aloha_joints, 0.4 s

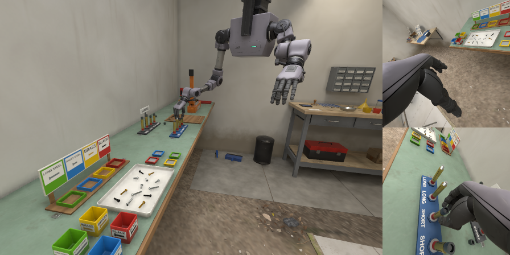R joints -13 12 91 10 -42 1, 395 -347 86, -1 -1 -100, 100 -1 -1, 24, tips 15 28 124, 22 66 126, 5 66 126, -11 40 66, -27 38 59. L joints 25 25 91 25 -79 1, 592 425 353, 0 0 -100, -100 0 0, 96, tips 15 12 123, 26 -105 124, 5 -106 125, -16 -106 122, -40 -102 103. Torso joints 717. Base. Camera 1387 642 464, -72 -63 -31, -66 75 2
[0.429, 0.434, 1.594, 0.433, -1.375, 0.010, 1.00, 0.015, 0.012, 0.123, 0.026, -0.105, 0.124, 0.005, -0.106, 0.125, -0.016, -0.106, 0.122, -0.040, -0.102, 0.103, -0.220, 0.203, 1.585, 0.183, -0.731, 0.021, 0.25, 0.015, 0.028, 0.124, 0.022, 0.066, 0.126, 0.005, 0.066, 0.126, -0.011, 0.040, 0.066, -0.027, 0.038, 0.059, 0.717, 0.000, 0.000, 0.000]

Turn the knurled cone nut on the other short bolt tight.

[0.429, 0.434, 1.594, 0.432, -1.375, 0.010, 1.00, 0.015, 0.012, 0.123, 0.026, -0.105, 0.124, 0.005, -0.106, 0.125, -0.016, -0.106, 0.122, -0.040, -0.102, 0.103, -0.063, 0.410, 1.462, 0.992, -1.059, -1.107, 0.25, 0.015, 0.027, 0.124, 0.022, 0.066, 0.126, 0.005, 0.066, 0.125, -0.011, 0.040, 0.065, -0.027, 0.038, 0.059, 0.717, 0.000, 0.000, 0.000]
